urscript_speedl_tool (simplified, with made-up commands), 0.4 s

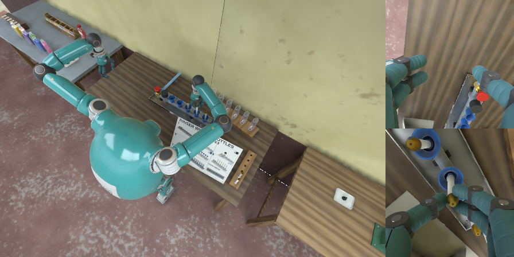R 55 1039 752, 1 100 0, 91 -1 42, 6, tips 0 -11 145, 12 11 146, -12 12 146. L -516 905 908, 0 100 0, 37 0 93, 56, tips 0 37 145, 12 -36 147, -12 -36 147. Base. Camera 1219, 2 88 48, 100 -3 0

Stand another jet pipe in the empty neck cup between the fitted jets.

right: speedl(in_tool([0.000, -0.001, 0.026, 0.00, 0.00, 0.00]), a=5)
right: rq_move(251)
right: set_thumb([0.000, 0.000, 0.000])
right: set_index([0.000, 0.000, 0.000])
right: set_middle([0.000, 0.000, 0.000])
left: speedl(in_tool([0.000, 0.000, 0.000, 0.00, 0.00, 0.00]), a=5)
left: rq_move(141)
left: set_thumb([0.000, 0.000, 0.000])
left: set_index([0.000, 0.000, 0.000])
left: set_middle([0.000, 0.000, 0.000])
set_base([0.000, 0.000, 0.000])
